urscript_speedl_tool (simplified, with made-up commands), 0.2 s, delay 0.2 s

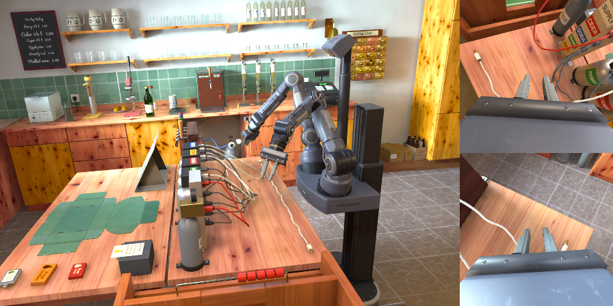R 63 679 2099, -36 82 45, 78 0 62, 25. L 124 580 1326, -39 81 -44, -89 -21 40, 25. Base. Camera 823, -2 33 94, 100 5 0

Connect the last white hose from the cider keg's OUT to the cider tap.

right: speedl(in_tool([-0.064, 0.069, 0.026, -0.25, 0.00, 0.36]), a=5)
right: rq_move(197)
left: speedl(in_tool([0.041, -0.202, 0.128, 0.37, 0.06, -0.22]), a=5)
left: rq_move(197)
set_base([0.000, 0.000, 0.00])
